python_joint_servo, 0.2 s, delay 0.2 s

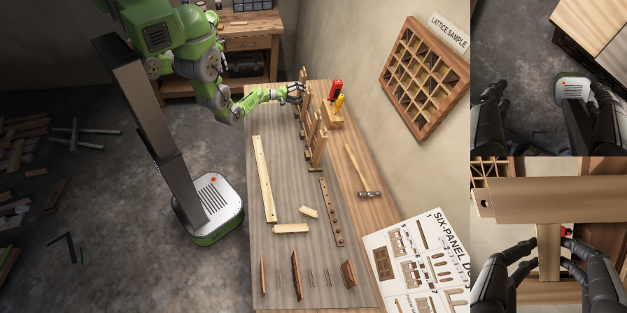R joints -25 16 0 62 63 71 85, 664 -169 181, 82 -57 -1, -1 0 -100, 29, tips 19 -22 146, 18 23 146, -18 23 146, -18 -22 146. L joints 19 -33 90 56 60 -148 131, 426 315 230, 0 0 -100, 0 -100 0, 126, tips 18 74 147, 18 -74 147, -18 -74 147, -18 74 147. Torso joints 815. Base. Camera -202 -848 989, 31 54 -78, 81 -58 -8
right.servo_j([-0.429, 0.272, -0.007, 1.082, 1.106, 1.237, 1.477])
right.gripper.move(0.029)
right.move_thumb(0.019, -0.022, 0.146)
right.move_index(0.018, 0.023, 0.146)
right.move_middle(-0.018, 0.023, 0.146)
right.move_ring(-0.018, -0.022, 0.146)
left.servo_j([0.328, -0.579, 1.562, 0.984, 1.050, -2.583, 2.292])
left.gripper.move(0.126)
left.move_thumb(0.018, 0.074, 0.147)
left.move_index(0.018, -0.074, 0.147)
left.move_middle(-0.018, -0.074, 0.147)
left.move_ring(-0.018, 0.074, 0.147)
torso.move(0.815)
base.move(0.000, 0.000, 0.000)

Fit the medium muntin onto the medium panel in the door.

right.servo_j([-0.431, 0.208, 0.058, 1.186, 1.306, 1.214, 1.295])
right.gripper.move(0.030)
right.move_index(0.018, 0.024, 0.145)
right.move_middle(-0.018, 0.024, 0.145)
left.servo_j([0.328, -0.581, 1.563, 0.986, 1.050, -2.584, 2.292])
